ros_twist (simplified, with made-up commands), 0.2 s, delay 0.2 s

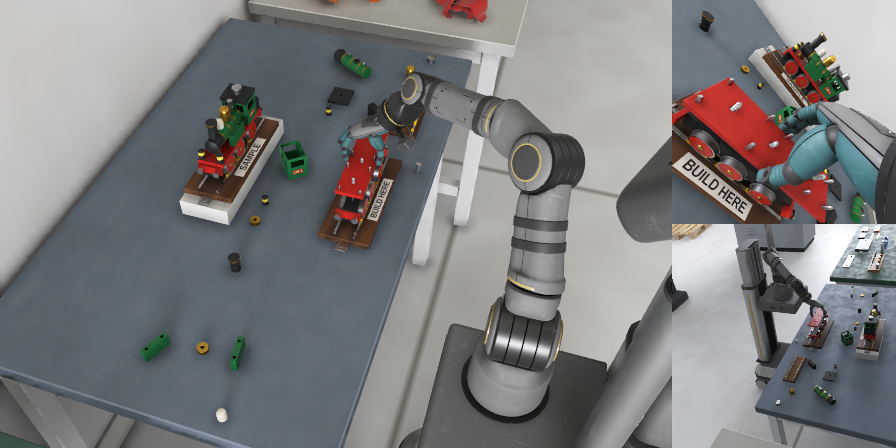R 425 -357 123, 2 -6 -100, 100 1 1, 53, tips 13 7 105, 20 72 106, 5 72 105. Base. Camera 142 649 1061, 22 -64 -74, -95 -31 -1

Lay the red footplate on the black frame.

twist: {linear: {x: -0.001, y: 0.001, z: -0.054}, angular: {x: 0.00, y: 0.00, z: 0.00}}
gripper: {position: 0.038}
thumb: {thumb_x: 0.000, thumb_y: 0.000, thumb_z: 0.000}
index: {index_x: 0.000, index_y: 0.000, index_z: 0.000}
middle: {middle_x: 0.000, middle_y: 0.000, middle_z: 0.000}
cmd_vel: {linear: {x: 0.000, y: 0.000}, angular: {z: 0.00}}
